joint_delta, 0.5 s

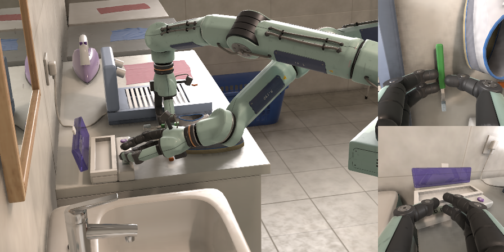R joints -42 101 23 41 57 -52 37, 714 464 55, 88 36 -31, 38 -92 1, 6, tips 0 -15 176, 15 13 178, -15 14 178. L joints 3 75 20 37 -67 89 -52, 800 183 14, 0 0 -100, -75 67 0, 10, tips 0 19 158, 15 -14 160, -15 -14 160. Torso joints 542. Camera -337 1605 759, 55 -74 -38, -81 -58 -5

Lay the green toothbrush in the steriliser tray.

R501506501494504507494503t500500500i500500500m500506502 L490481494493500532482490t500497498i500502499m500502499
